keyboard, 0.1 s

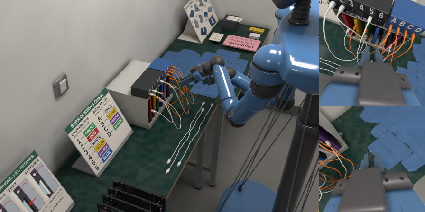R 265 1266 1844, -43 65 63, 82 0 57, 17. L 121 1169 1700, -75 64 18, 23 0 97, 17. Base. Camera 1395, 0 62 79, 100 1 0

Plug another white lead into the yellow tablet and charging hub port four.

R> a1 f2 s4 e3 L> a4 f6 s21 q3
